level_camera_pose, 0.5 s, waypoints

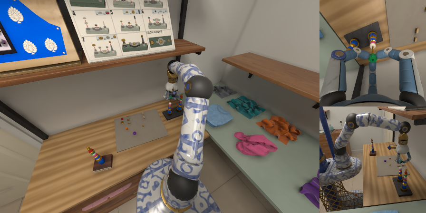R 83 525 633, 0 100 0, -90 0 43, 18, tips 0 -17 132, 15 8 132, -15 8 132. Base. Camera 1501, 0 69 72, 100 0 0
R521631408500600500410500543018t500500500i500500500m500500500 B500500500

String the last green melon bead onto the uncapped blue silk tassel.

R521632408500600500410500543003t500501499i496498498m503499498
